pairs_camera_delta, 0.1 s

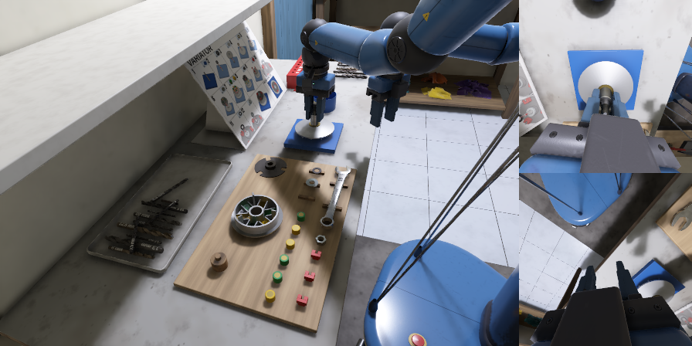R 329 -146 859, 9 78 63, -88 35 -31, 39. L 161 -168 936, 9 78 63, 85 27 -46, 23. Base. Camera 544, -9 -78 -62

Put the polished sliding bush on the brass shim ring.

L: position x=+0 y=+0 z=+0 grip=+20 | base forward=+0 left=+0 turn_left=+0.0
